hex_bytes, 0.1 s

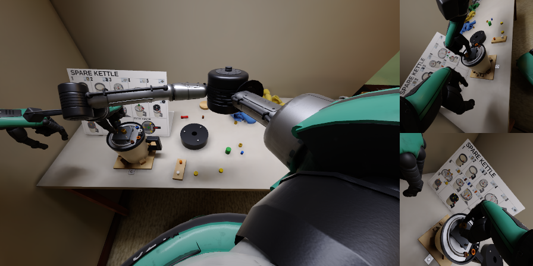R -295 387 332, 1 100 2, -30 -2 95, 5, tips 16 32 124, 16 59 126, 7 45 63, -10 43 56, -22 42 51. L -447 370 256, -1 100 0, -75 0 -66, 22, tips 15 -21 124, 15 -73 125, 6 -43 74, -10 -40 66, -21 -39 60. Base. Head -32 48. Camera 567, 2 77 63, 100 -3 0

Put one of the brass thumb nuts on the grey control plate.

7FF80181C800800800FFF800800800800800800800800800800800800800800800800800800800800800C4C800800800800800800800800800800800800800800800800800800800800
